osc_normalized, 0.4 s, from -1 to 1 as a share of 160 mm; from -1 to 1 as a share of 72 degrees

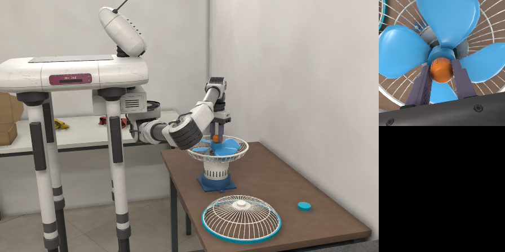R 533 -58 215, 0 0 -100, -55 83 0, 30. Base. Camera 56 -1466 710, 24 93 -29, 97 -25 -1

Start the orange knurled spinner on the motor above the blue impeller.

[0.001, 0.001, -0.007, 0.001, 0.002, -0.173, 1.00, 0.000, 0.000, 0.000]
